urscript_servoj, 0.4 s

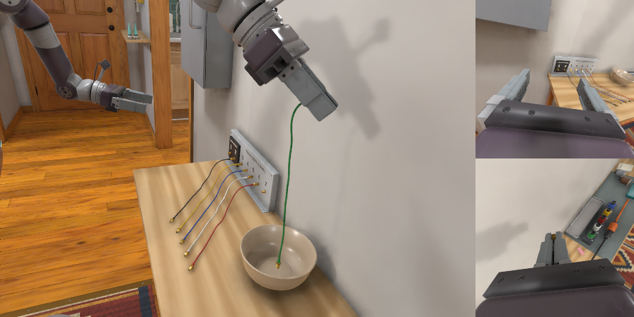R joints 19 28 4 75 137 -38 61, 597 -470 374, 47 -60 -65, -80 -60 -1, 7. L joints 21 -1 76 85 -53 -67 -162, 520 193 186, 88 -44 -18, -44 -90 4, 94. Torso joints 697. Base. Camera 280 -774 499, 47 76 -45, 87 -49 7
servoj([0.3273, 0.4802, 0.0685, 1.3037, 2.3830, -0.6587, 1.0674]) # right
rq_move(235) # right
servoj([0.3733, -0.0242, 1.3333, 1.4914, -0.9173, -1.1720, -2.8312]) # left
rq_move(0) # left
set_torso([0.697])
set_base([0.000, 0.000, 0.0000])

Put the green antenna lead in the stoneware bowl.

servoj([0.3303, 0.5284, 0.0570, 1.2496, 2.3914, -0.6634, 1.0520]) # right
rq_move(255) # right
